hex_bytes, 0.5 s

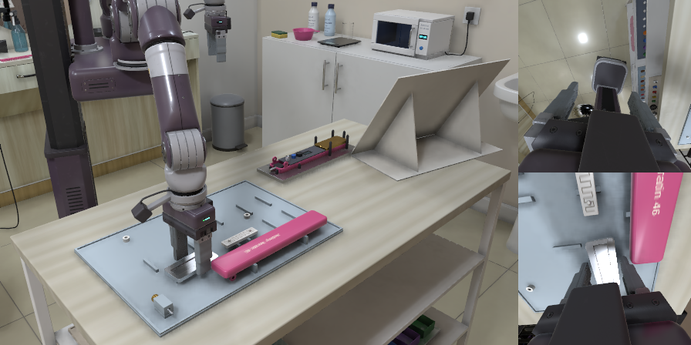R -127 544 755, 0 100 0, 73 0 -69, 56. L -136 336 1568, 0 100 0, 34 0 -94, 94. Base. Camera 572, 0 43 90, 100 0 0

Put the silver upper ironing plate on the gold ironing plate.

8047F98158088027FED50800800800800800800000800800800
